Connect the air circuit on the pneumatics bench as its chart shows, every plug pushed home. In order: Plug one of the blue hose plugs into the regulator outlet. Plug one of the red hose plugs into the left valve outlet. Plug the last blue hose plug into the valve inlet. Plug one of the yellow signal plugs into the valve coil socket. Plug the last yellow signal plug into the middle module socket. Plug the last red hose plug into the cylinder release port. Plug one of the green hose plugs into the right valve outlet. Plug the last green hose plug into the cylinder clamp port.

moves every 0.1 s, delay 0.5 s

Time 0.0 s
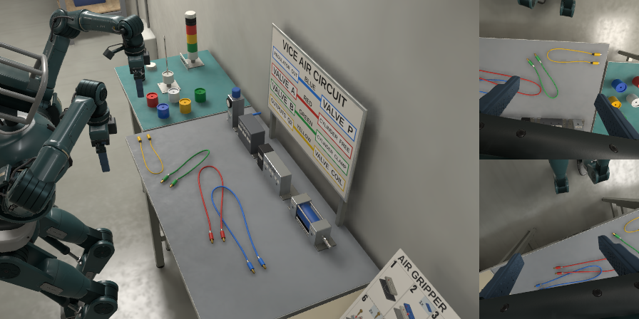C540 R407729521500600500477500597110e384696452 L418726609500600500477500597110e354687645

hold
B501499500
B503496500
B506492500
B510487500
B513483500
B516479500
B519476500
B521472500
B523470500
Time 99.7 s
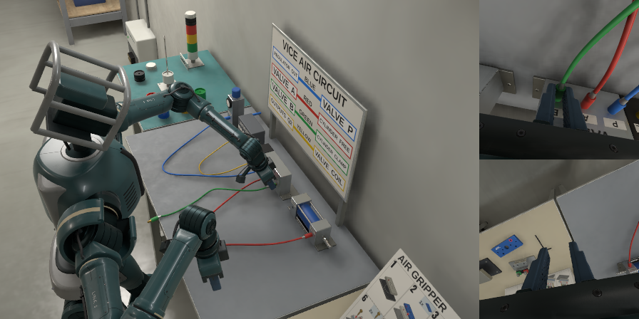C540 R489743426514599503477500597030e445717365 L532806572537591516460500592012e452731601

L502499501
L500499500
L500499500
hold
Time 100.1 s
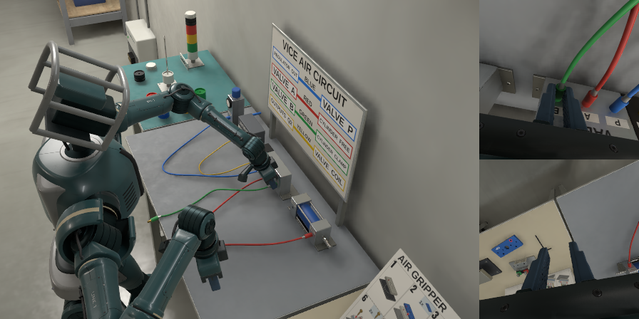C540 R489743426514599503477500597030e445717365 L533806573536592516460500592012e453731600

hold
L500499500500500499512
hold
hold
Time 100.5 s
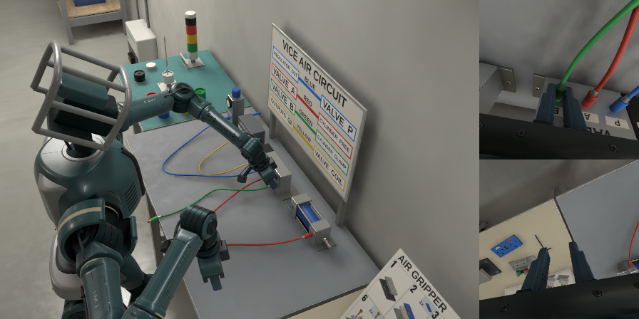C540 R490743426514599503477500597030e445717365 L533806573538591517460500592012e452731601

hold
L496493498501500500506
L489480495
L478470492500505500500
L467469489500515501500e478480523
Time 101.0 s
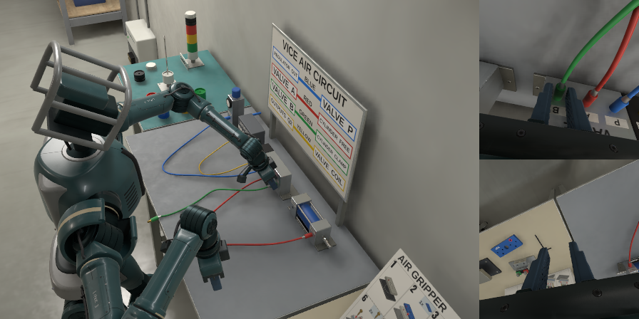C540 R490743426514599503477500597030e445717365 L533805573539590517460501592024e452731602

L461477487500525501500e472482526
L459489486500532500500
L459497486500536500500
L459499486500537500500
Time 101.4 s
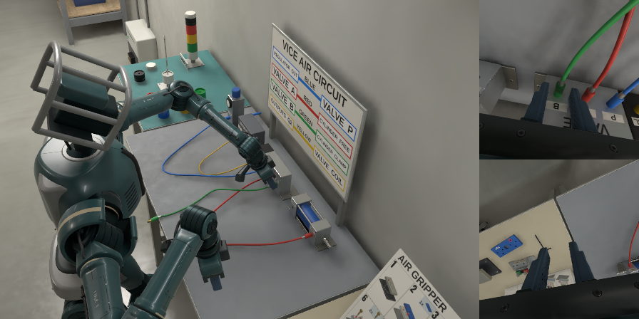C540 R490743426514599503477500597030e445717365 L531801571540590517460500592030e451729603

L459500486500537500500
L459501487501537500500e471497515
Re499499500 L459501487501537500500e474496511
Re500500501 L459500486500537500500e476497509
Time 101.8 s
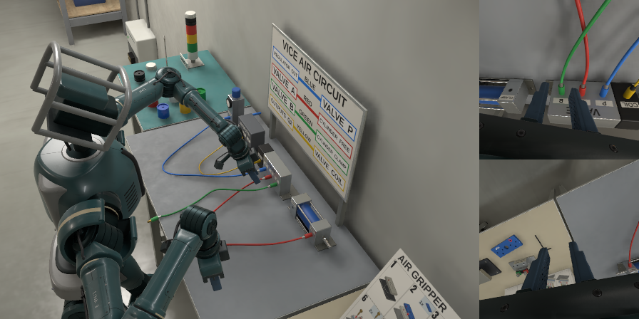C540 R490743426514599503477500597030e445718365 L515792566543590504492500600030e439723614

L459500486500537501500
L460499487500536500500
L459500487500536500500
L458500487500537500500
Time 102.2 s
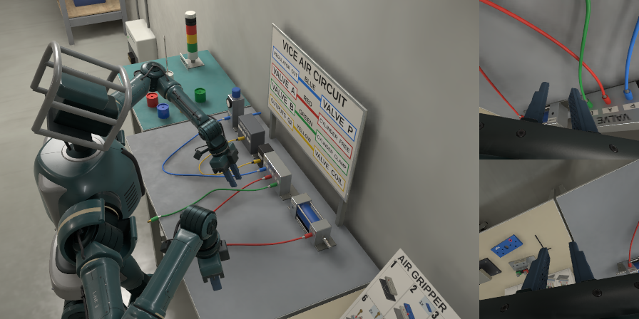C540 R490743426514599503477500597030e445717365 L498791560539590482545499589030e425722621

L459500487500537501500
L459500487500537501500e501499500
L459501487500537500500e504499500
L460504488500537500500e508501499
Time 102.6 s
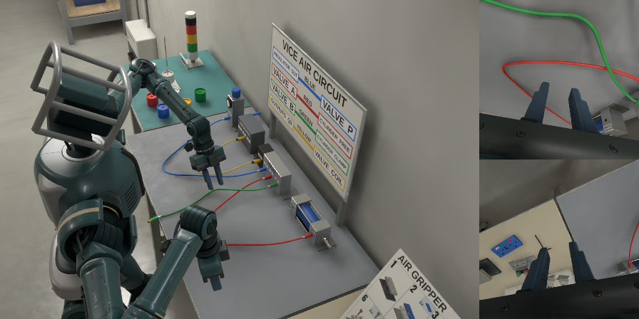C540 R490743426514599503477500597030e445717365 L480791554524590464585499553030e416722625

L460507488500537500500e514502496
L462510488500537500500
L465514490500534500500
L470518491501530501500
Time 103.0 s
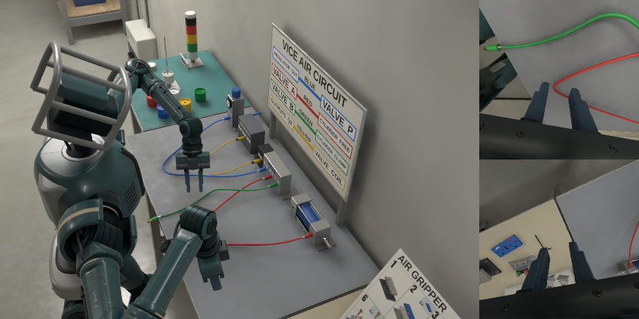C540 R490743426514599503477500597030e445717365 L462791548501590457600500501030e413722625

L476519493501526501500
L482519495500521500500
L488515497500513500500
L495507499500506500500
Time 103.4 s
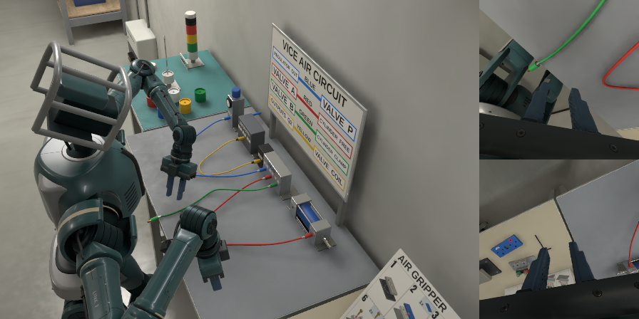C540 R490743426514599503477500597030e445717365 L445793543478590463586499448030e418723624

hold
hold
L500500500
L498506500501502499500e504499499
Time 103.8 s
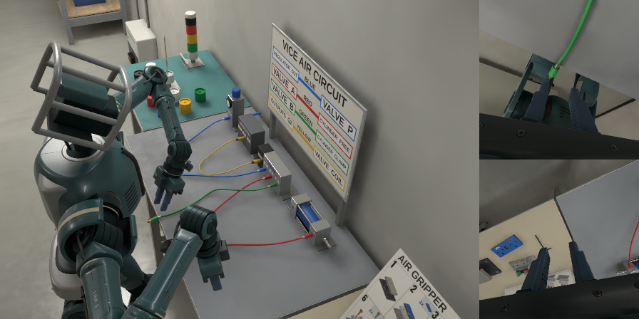C540 R490743426514599503477500597030e445717365 L434801540465590474559500419030e428727620

L494516500502506497500e508505496
L493522500502507496500e509509494
L493524501502506497500
L496521501
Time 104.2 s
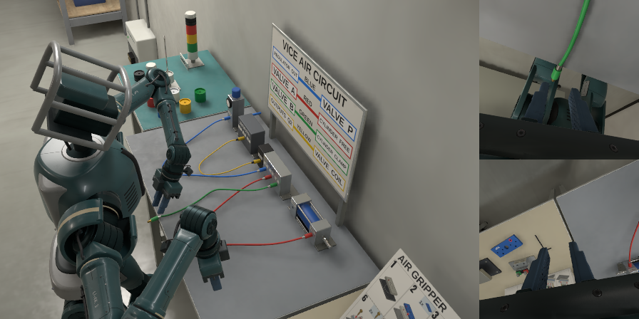C540 R490743426514599503477500597030e445717365 L433803540464590476555500416030e429728619

L498517500
L500511500500501500500
hold
hold
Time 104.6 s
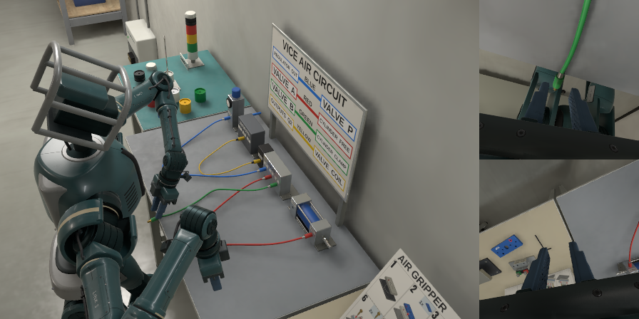C540 R490743426514599503477500597030e445717365 L431810540466592481548500412030e432730618

L501501501500499499470
hold
hold
hold
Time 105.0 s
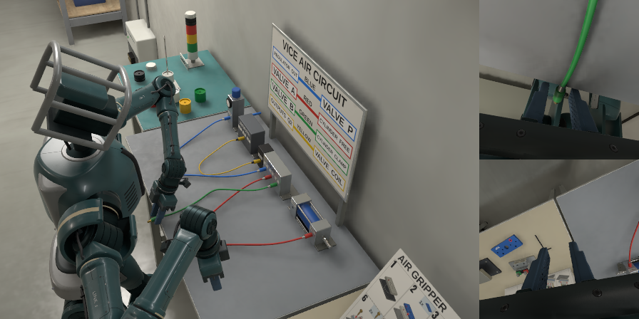C540 R490743426514599503477500597030e445717365 L430816540466592483546500411030e434734616

hold
hold
L501496501
L501487501
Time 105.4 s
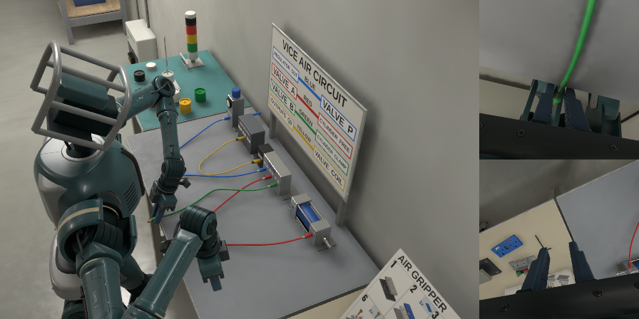C540 R490743426514599503477500597030e444717365 L430816540466592482546499411014e433734616

L501477500
L500470499
L499469499
L499471500
L500479500
